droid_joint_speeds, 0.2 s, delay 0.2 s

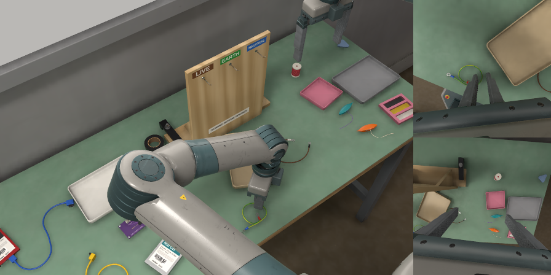R joints 111 29 -98 69 -74 98 -140, 716 -227 1025, 0 0 -100, 0 -100 0, 128. L joints 108 28 -117 122 94 -66 129, 489 103 805, 0 0 -100, 64 -77 0, 22. Torso joints 579. Camera 45 492 1856, 53 -28 -80, -50 -87 -3

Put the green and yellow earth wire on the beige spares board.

[0.00, 0.00, 0.00, 0.00, 0.00, 0.00, 0.00, 0.00, -0.04, -0.01, -0.02, -0.02, -0.05, 0.02, 0.00, 0.83, 0.000]
